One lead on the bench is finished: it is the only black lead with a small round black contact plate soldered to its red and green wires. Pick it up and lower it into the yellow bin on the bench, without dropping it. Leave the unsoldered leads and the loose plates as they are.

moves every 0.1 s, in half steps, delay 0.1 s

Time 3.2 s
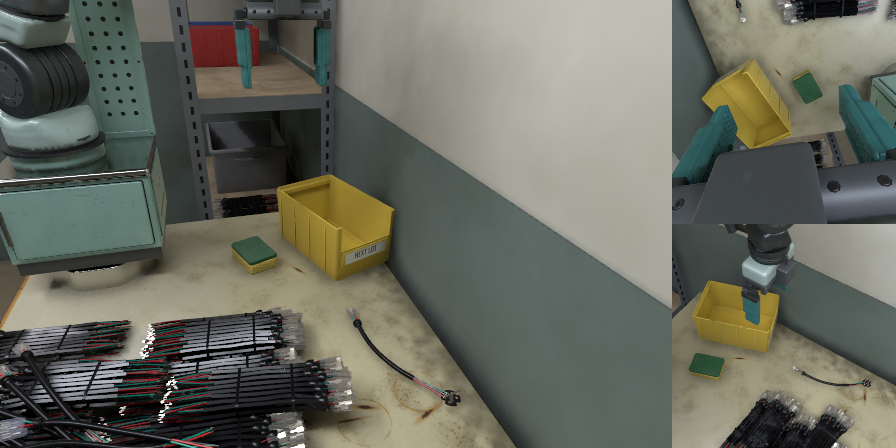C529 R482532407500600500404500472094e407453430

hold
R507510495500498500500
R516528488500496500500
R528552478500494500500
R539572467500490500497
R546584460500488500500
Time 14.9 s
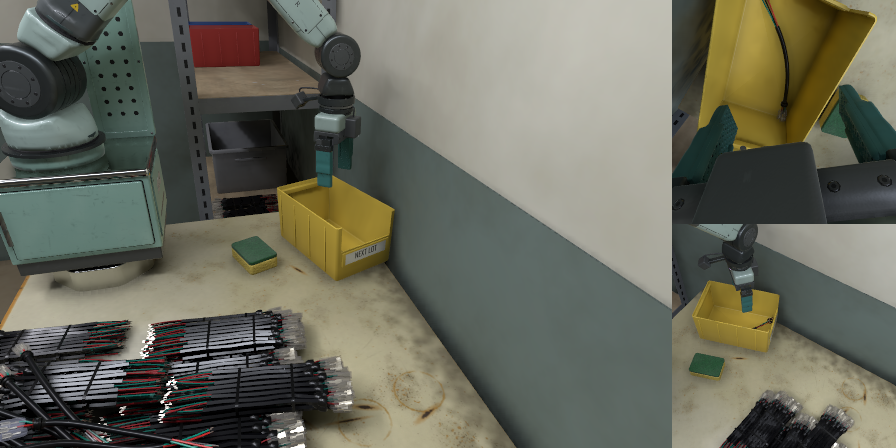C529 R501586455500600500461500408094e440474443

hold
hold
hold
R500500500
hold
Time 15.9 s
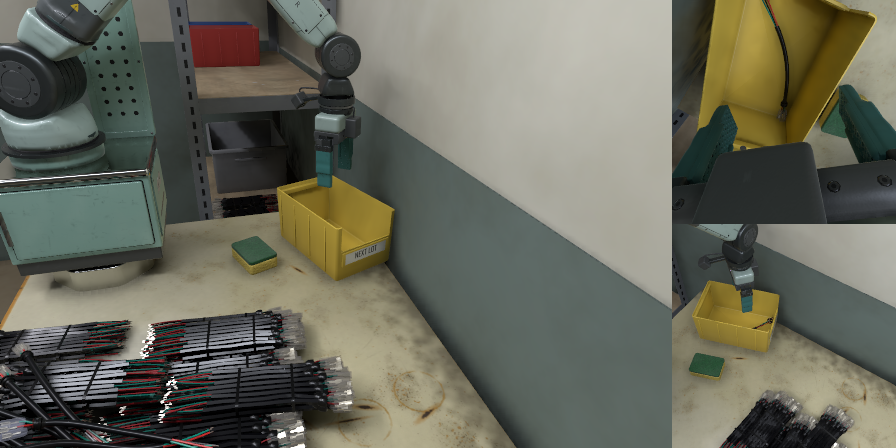C529 R501587455500600500461500408094e440474443

done
